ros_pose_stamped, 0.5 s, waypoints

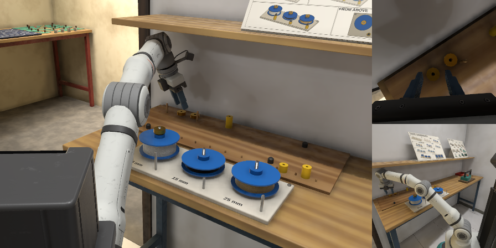R 737 -217 47, 15 -36 -92, -93 -38 -1, 45. Base. Camera -397 -123 438, 92 -9 -38, -9 -100 3
pose: {position: {x: 0.7365, y: -0.2166, z: 0.0466}, orientation: {x: 0.814, y: -0.546, z: 0.166, w: 0.108}}
gripper: {position: 0.0448}
base: {forward: 0.0000, left: 0.0000, turn_left: 0.000}

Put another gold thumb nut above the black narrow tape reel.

pose: {position: {x: 0.7402, y: -0.2177, z: 0.0185}, orientation: {x: 0.816, y: -0.542, z: 0.167, w: 0.110}}
base: {forward: 0.0004, left: 0.0000, turn_left: 0.000}
